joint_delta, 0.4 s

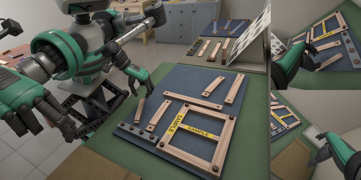R joints -45 68 101 113 95 -98 2, 332 -506 299, 0 0 -100, 100 0 0, 96, tips 15 -12 123, 24 105 124, 6 106 125, -10 40 66, -21 39 60. L joints 111 -1 -95 111 65 -100 119, 366 -127 107, -1 0 -100, -99 -14 1, 31, tips 15 -24 124, 24 -70 125, 7 -70 125, -10 -40 66, -21 -39 60. Torso joints 189. Base. Camera 606 -641 519, -38 73 -56, 92 37 -13

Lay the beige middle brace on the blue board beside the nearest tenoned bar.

R499499498501500502500500t500500500i500500500m499500500r500500501l500500500 L402468481484418466531501t500500500i500500500m500500500r500500500l501500499 B500500500
